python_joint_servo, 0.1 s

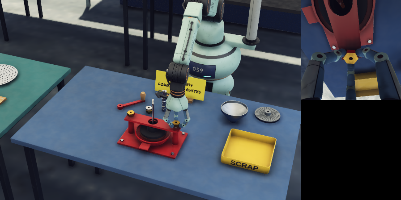R joints -4 52 68 -1 55 -136, 625 39 903, -1 0 -100, -76 65 0, 27, tips 0 -22 146, 19 11 146, -18 11 145. Torso joints 308. Base. Camera 2041 475 2047, -77 -30 -57, -36 93 0
arm.servo_j([-0.062, 0.915, 1.181, -0.010, 0.958, -2.370])
arm.gripper.move(0.027)
arm.move_thumb(0.000, -0.022, 0.146)
arm.move_index(0.019, 0.011, 0.146)
arm.move_middle(-0.018, 0.011, 0.145)
torso.move(0.308)
base.move(0.000, 0.000, 0.000)

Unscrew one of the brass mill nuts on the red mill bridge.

arm.servo_j([-0.062, 0.913, 1.182, -0.013, 0.957, -2.827])
arm.gripper.move(0.012)
arm.move_thumb(0.000, -0.011, 0.141)
arm.move_index(0.006, 0.000, 0.139)
arm.move_middle(-0.005, 0.003, 0.139)
